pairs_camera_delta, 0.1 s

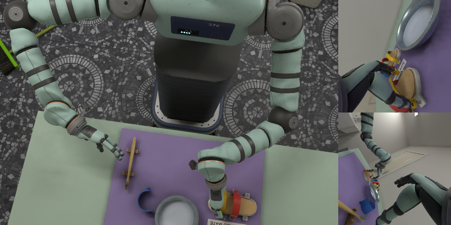R -182 123 1014, 42 74 52, 72 8 -69, 81, tips 13 -11 103, 18 89 104, 4 90 106. L 173 291 1072, 42 31 85, 10 -95 30, 74, tips 12 3 104, 18 -85 105, 3 -83 105. Base. Camera 1170, 0 -28 -96

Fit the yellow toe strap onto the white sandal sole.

R: position x=+0 y=+0 z=+0 thumb thumb_x=+0 thumb_y=+0 thumb_z=+1 index index_x=+0 index_y=+0 index_z=+0 middle middle_x=+0 middle_y=+0 middle_z=+0 | L: position x=+0 y=+1 z=+3 rotation rx=+0.0 ry=-0.4 rz=+0.4 grip=-15 thumb thumb_x=+1 thumb_y=-21 thumb_z=+1 index index_x=-1 index_y=+15 index_z=+2 middle middle_x=+0 middle_y=+5 middle_z=+0 | base forward=+0 left=+0 turn_left=+0.0
